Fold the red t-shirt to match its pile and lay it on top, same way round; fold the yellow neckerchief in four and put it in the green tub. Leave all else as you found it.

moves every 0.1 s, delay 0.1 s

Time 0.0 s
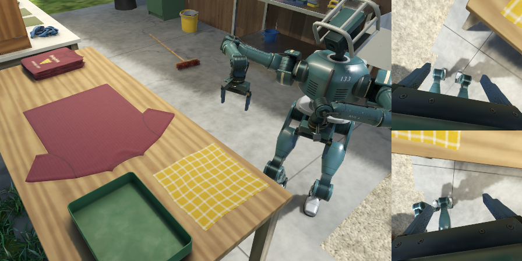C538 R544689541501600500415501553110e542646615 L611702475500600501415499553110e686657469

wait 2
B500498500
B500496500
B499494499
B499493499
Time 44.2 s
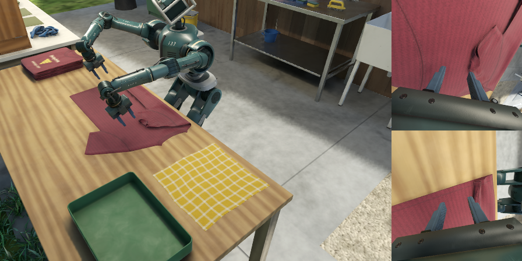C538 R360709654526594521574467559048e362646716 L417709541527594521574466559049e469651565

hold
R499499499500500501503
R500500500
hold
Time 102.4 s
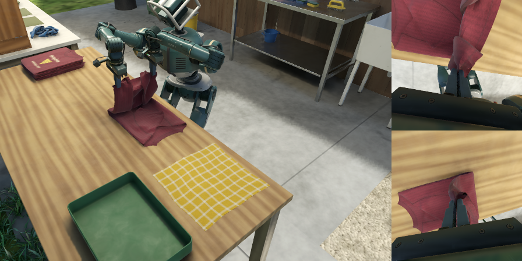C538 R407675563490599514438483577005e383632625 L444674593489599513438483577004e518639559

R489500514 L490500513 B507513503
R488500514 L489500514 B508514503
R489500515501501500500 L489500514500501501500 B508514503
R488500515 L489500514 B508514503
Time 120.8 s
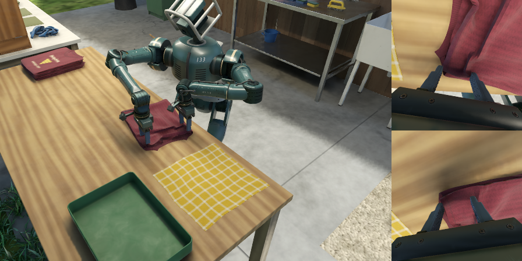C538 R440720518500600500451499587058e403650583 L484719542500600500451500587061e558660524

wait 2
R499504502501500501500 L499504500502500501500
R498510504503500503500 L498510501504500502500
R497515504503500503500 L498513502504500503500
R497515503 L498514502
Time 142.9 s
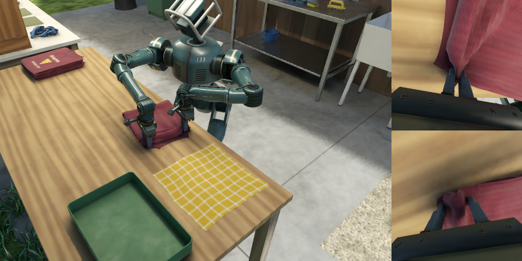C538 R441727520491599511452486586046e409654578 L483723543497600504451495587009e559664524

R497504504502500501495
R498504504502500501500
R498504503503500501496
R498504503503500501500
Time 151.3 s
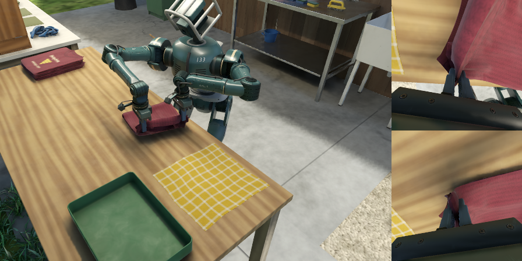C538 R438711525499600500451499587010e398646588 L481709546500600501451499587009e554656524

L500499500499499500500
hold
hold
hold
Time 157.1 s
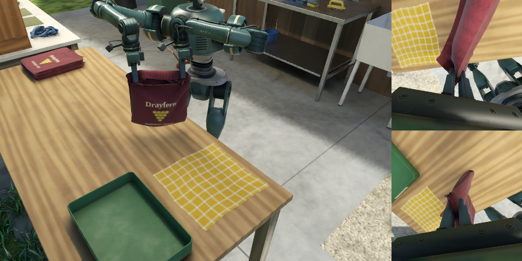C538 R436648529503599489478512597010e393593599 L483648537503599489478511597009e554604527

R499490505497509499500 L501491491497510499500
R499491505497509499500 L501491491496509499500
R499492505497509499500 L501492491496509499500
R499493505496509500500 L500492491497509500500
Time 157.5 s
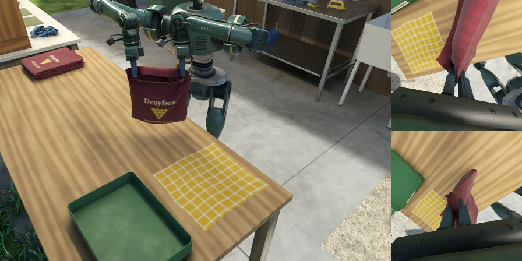C538 R435644531502599484491517598010e392590603 L483644534502599484491516598009e555603527

R500493505496510500500 L500493491497509500500
R500493505496510500500 L500494491496510500500
R500494505497509500500 L500494491496510500500
R500495505497509500500 L500495491496509500500
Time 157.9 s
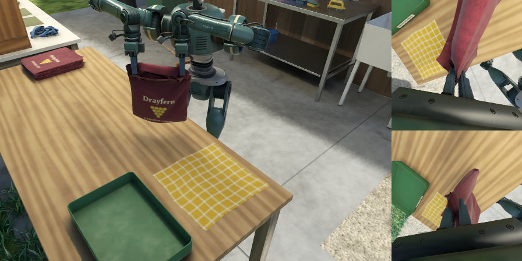C538 R435642533499598478504522597010e391588606 L483641530499598479505521598009e556603527

R501496505497509500500 L500496491497509500500
R501497505496509500500 L499497492497510500500
R501497504496510500500 L499498491496509500500
R501499505497510500500 L499499491496509500500e505499501
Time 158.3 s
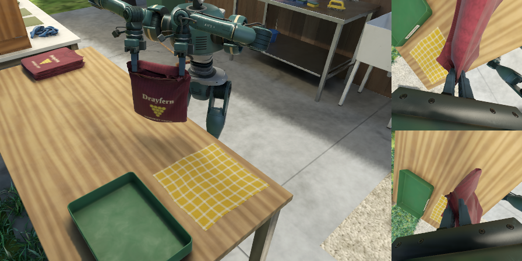C538 R436640535496596474517527595010e391586609 L483640526496597474517526595009e558603527

R501499505497509501500 L499500491497509501500e506500501
R501500504496509501500 L498500491497510501500
R502500504496509500500 L498500492497510501500
R502500504497509500500 L498500493497508501500
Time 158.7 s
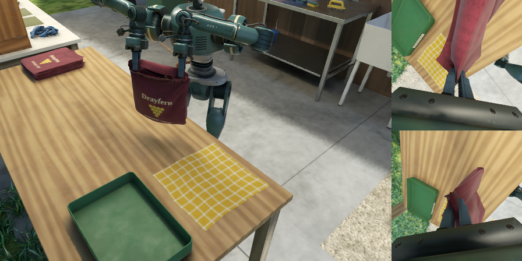C538 R436641537491595470529532590009e391584610 L482640522491595471529531591009e560604527

R502499504498508501500e505492503 L499500494497507501500
R502500503498505501500e504493503 L499500495497506500500
R501500502498504500500 L499499496498504500500
L499500498499502500500
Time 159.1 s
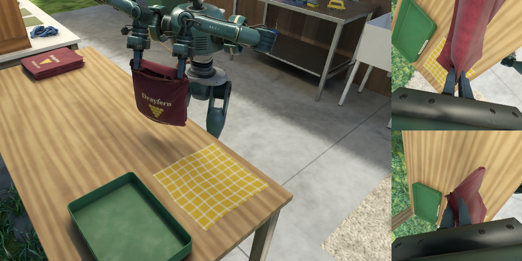C538 R437641538487594468536535587009e393581611 L481640520487594468536534587009e562605527

hold
hold
hold
hold
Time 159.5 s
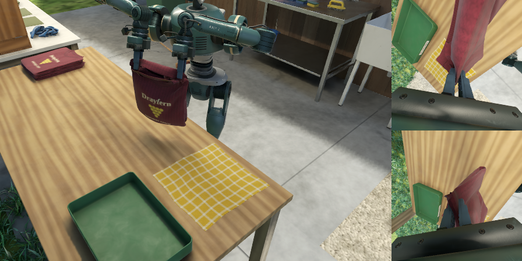C538 R437641538487594468537535586009e393581611 L481640520487594468536534587009e562605527

L500499500
hold
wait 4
B499498498
B498494494
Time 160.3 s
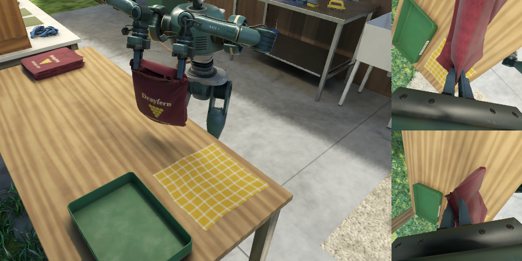C538 R437641539487594468537535586009e392581612 L481640520487594468536534587009e561605527

B496489488
B493485482
B491480477
B489476473
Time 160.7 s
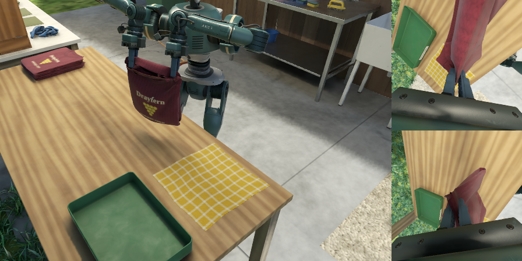C538 R428641547486594469541535585009e387581622 L471640526485594469540534585009e552605529

B487472469
B485469465
B484466462
B484465460
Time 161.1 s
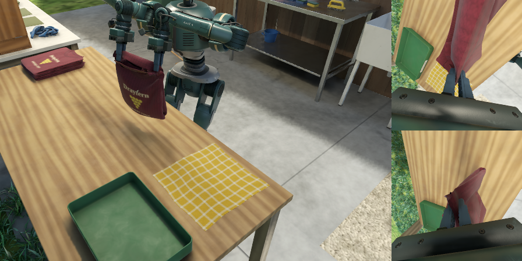C538 R410641565483594470549535580009e377581644 L451640540483594471549534580009e532605536

B483463458
B482463458
B482462457
R501499501 B482463458
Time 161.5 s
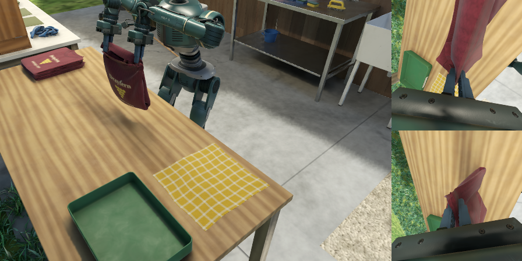C538 R391641591479594472559535573009e368581673 L428640561479594473558534574008e508605546

B483464459
B484465461
B485468463
B486471467
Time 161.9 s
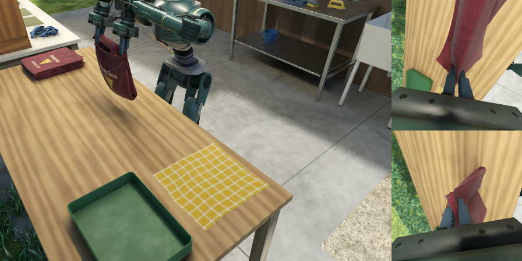C538 R376640616476594475567535566009e362581700 L410640582476594475566534566008e487605558

B488474470
B490477475
B492482480
B494487485
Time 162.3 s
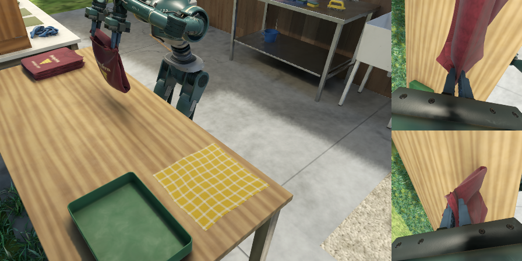C538 R368640634474594477571535561009e361581719 L399640598474594477571534561008e474605568

B497492490
B499496495
B500498499
B500496500
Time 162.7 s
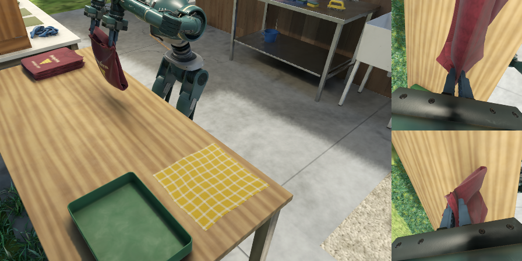C538 R366641638474594477573535559009e360581723 L396640601474594478572534560008e471605570

B500493500
B500490500
B500487500
B499484500
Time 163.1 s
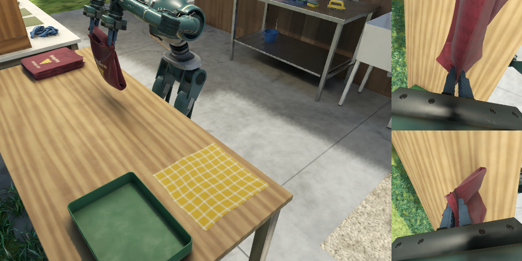C538 R363640641474594477573535559009e358581726 L394640604474594478572534560008e468605573

B499481500
B500479500
B500476500
B500474500
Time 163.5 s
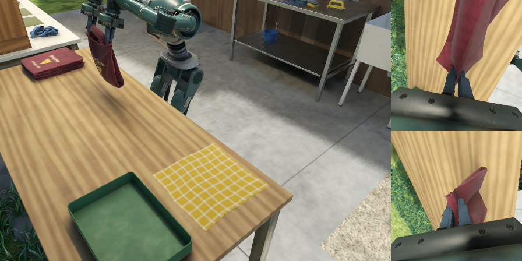C538 R358640648474594477573535559009e352581733 L388640611474594478572534560008e463605580

B500472501
B500470501
B500467500
B500466500
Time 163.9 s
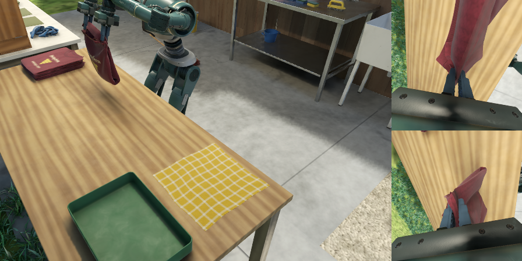C538 R350640657474594477573535560009e344581743 L381640620474594478572534560008e455605590

B499464500
B499463500
B500461500
B500461500
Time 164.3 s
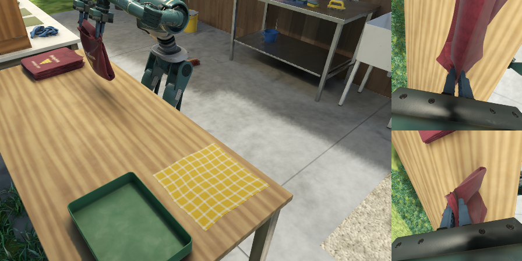C538 R340640670474594477573535559009e335581755 L371640633474594478572534560008e445605602

B500460500
B500459500
B500459501
B499459501
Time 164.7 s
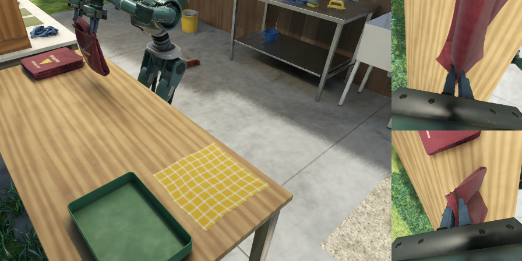C538 R329640683474594477572535560009e324581768 L360640646474594478572534560008e434605615

B499459500
B500459500
B500460500
B500461500
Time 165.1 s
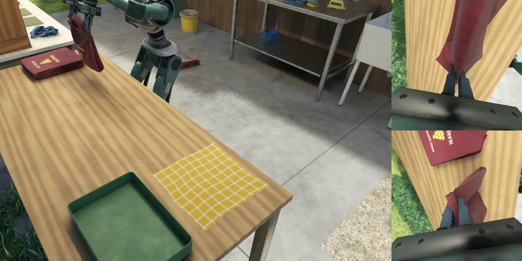C538 R318640696474594477572535560009e313581781 L349640659474594478572534560008e424605628

B500462500
B500463500
B499464500
B499466500
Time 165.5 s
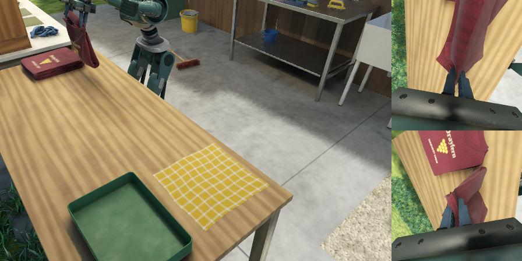C538 R308640708474594477572535560009e303581793 L339640671474594478572534560008e414605641

B500469500
B500471500
B500472501
B500474501
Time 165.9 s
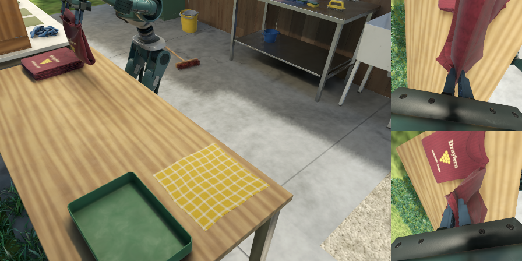C538 R300641718474594477572535560009e295581803 L331640681474594478572534560008e406605650

B500476500
B500479500
B500482500
B500485500
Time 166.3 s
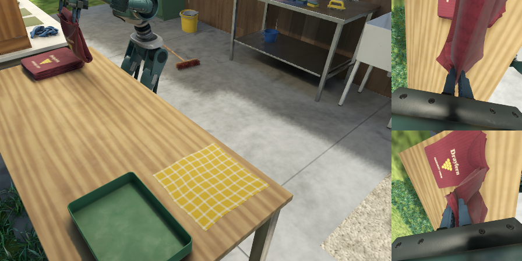C538 R295640725474594477572535560009e289581810 L325640688474594478572534560008e400605657

B500488500
B500491500
B500494500
hold
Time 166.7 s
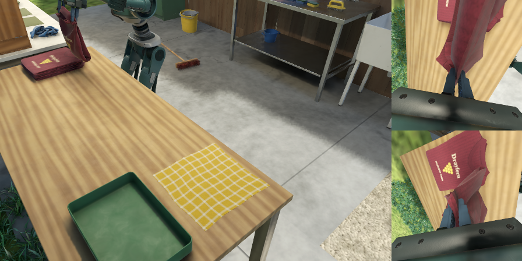C538 R292640728474594477572535560009e286581813 L323640691474594478572534560008e397605661

hold
B500499500
B500498500
B500497500
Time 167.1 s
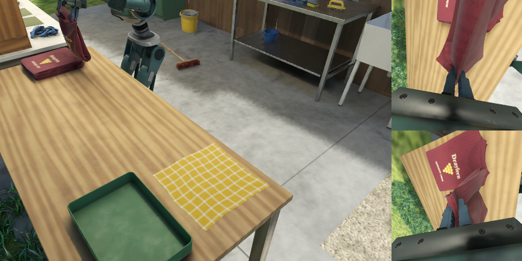C538 R292640728474594477572535560009e286581813 L322640691474594478572534560008e397605661

B500496500
B500495500
B500494500
B500493500
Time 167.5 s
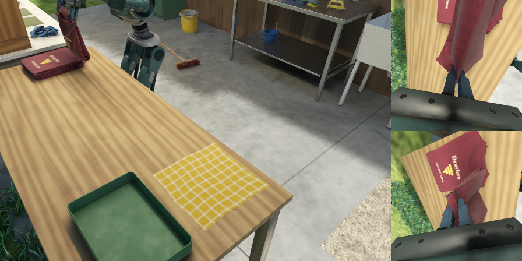C538 R291640730474594477572535560009e285581815 L321640693474594478572534560008e396605662

B500493500
B500492500
B500492500
B500491500
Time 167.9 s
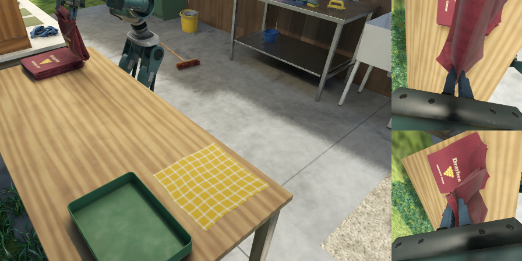C538 R288640732474594477572535560009e283581818 L319640695474594478572534560008e394605665

B499490500
B499489500
B500489500
B500490500
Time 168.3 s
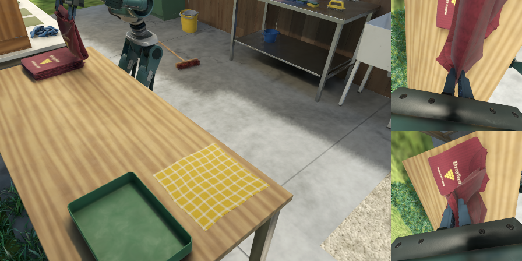C538 R286640736474594477572535560009e280581821 L316640699474594478572534560008e391605668

B500490500
B500489500
B500488500
B500489500
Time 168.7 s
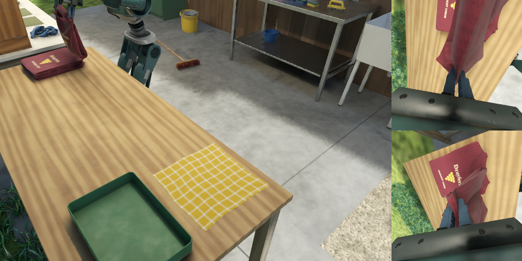C538 R283640740474594477572535560009e277581825 L313640702474594478572534560008e388605672

B500489500
B500489500
B500489500
B500490500
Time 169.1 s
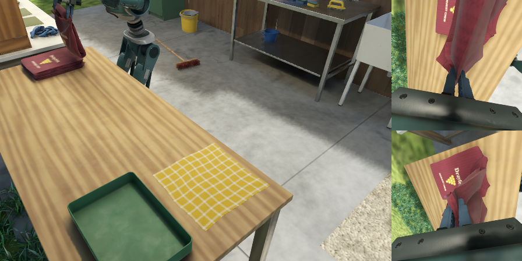C538 R280640743474594477572535560009e274581828 L310640706474594478572534560008e385605675

B500491500
B500491500
B500492500
B500492500
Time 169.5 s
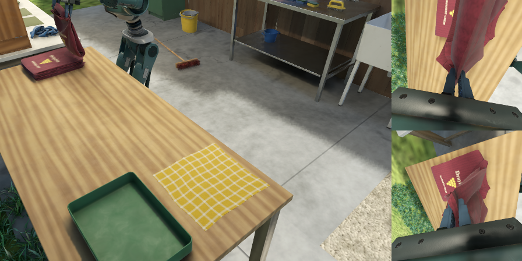C538 R277640746474594477572535560009e272581831 L308640709474594478572534560008e383605678

B500493500
B500494501
B500495500
B500496500
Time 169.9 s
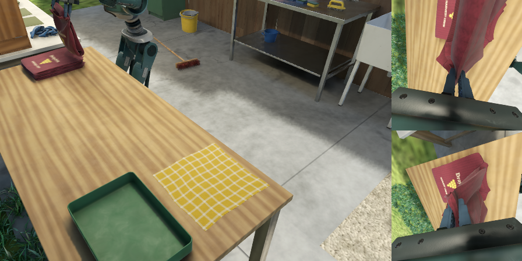C538 R276640748474594477572535560009e270581833 L306640711474594478572534560008e381605680

B500496500
hold
B500498500
hold
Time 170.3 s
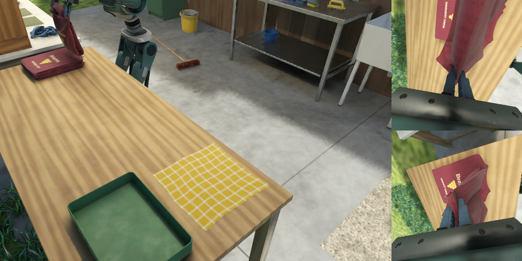C538 R275640749474594477572535560009e269581834 L306640712474594478572534560008e380605681

hold
hold
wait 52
R497500499 L497500499
R493500497499500501500 L493500497499500501500
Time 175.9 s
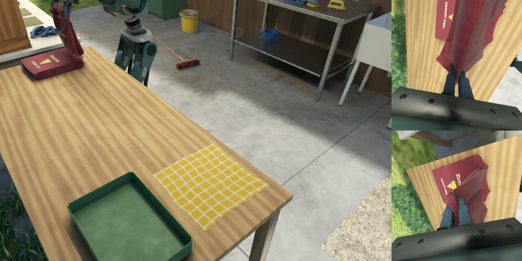C538 R275640749474594477572535560009e269582834 L305640712474594478572534560008e380605681

R487500495498500502500 L488500495498500502500
R483499494498501503500 L484499494497501503500
R480499493497501503500 L480499492497501503500
R477499491497500504500 L478500490497500504500
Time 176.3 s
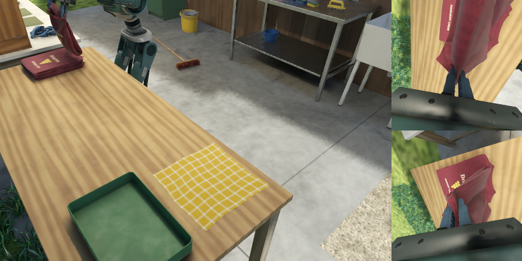C538 R268640746470592475571539559009e268583834 L299640709470592475571539559008e377605683

R476500490497500504500 L477500490497500504500
R477499490496501504500 L477499490496501504500
R478499490496500504500 L477499490496501504500
R477499490496500504500 L477499490496500504500
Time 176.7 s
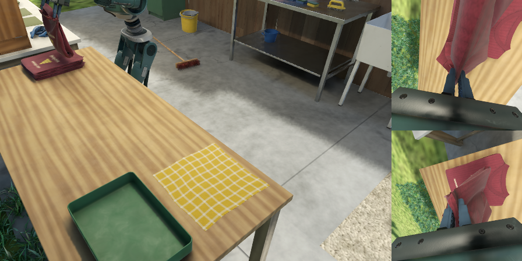C538 R258640742465589470568546557009e266585833 L289640705465589471569545557008e372606684

R477500489497500504500e499502496 L478500489496500504500
R477499489497500504500 L477500488496500504500
R478499489497500504500 L478499488497501504500
R478499489496501504500 L478499489497500504500e492499505
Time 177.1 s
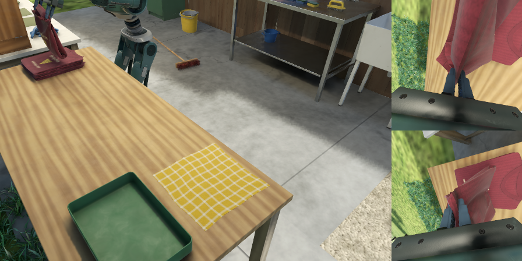C538 R248640738461586467566552555009e266587831 L279640701461586467566552555008e368607686

R478500488496501504500 L478500489496500504500
R478499488496500504500 L479499488496500504500
R478499488497500504500 L479499487496501505500
R478499487496500505500 L478499486496500505500
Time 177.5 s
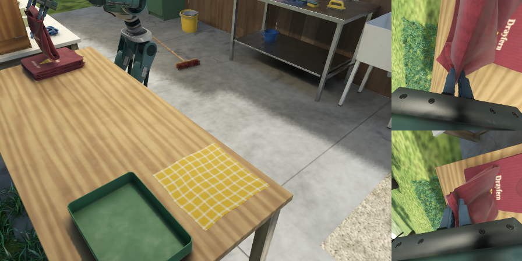C538 R239640733456582463563557552009e265589829 L270640696456582463563558552008e364607689

R478499487496500505500 L478500487496500504500
R478500487496500504500 L478500487496500504500
R477500486496500504500 L478500486496500505500
R477500485496500505500e500504490 L478500485496500505500
